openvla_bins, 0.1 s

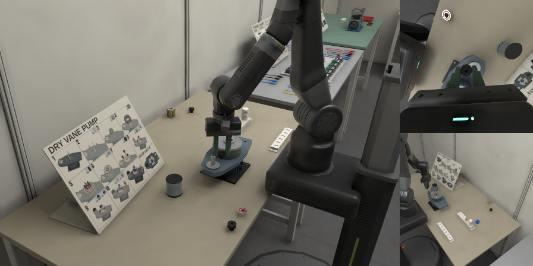R 73 63 1228, -2 88 48, -100 3 -9, 27. Base. Camera 799, 1 -88 -48

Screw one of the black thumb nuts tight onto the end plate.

136 112 139 127 102 113 35 128 128 128
